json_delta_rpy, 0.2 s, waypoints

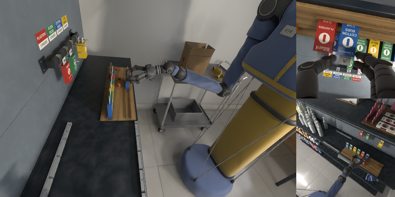R 825 -350 115, 96 -13 -26, 11 99 -11, 53, tips 0 -39 177, 15 37 178, -15 37 178. Base. Camera 974 444 583, -29 -73 -63, -96 25 14

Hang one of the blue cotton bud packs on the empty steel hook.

{"arm": {"position": {"x": 0.0, "y": -0.1, "z": 0.1}, "grip": 0.24, "thumb": {"thumb_x": 0.0, "thumb_y": 10.5, "thumb_z": 0.0}, "index": {"index_x": 0.0, "index_y": -9.5, "index_z": 0.0}, "middle": {"middle_x": 0.0, "middle_y": -10.0, "middle_z": 0.0}}, "base": {"forward": 0.1, "left": -0.1, "turn_left": 0.0}}
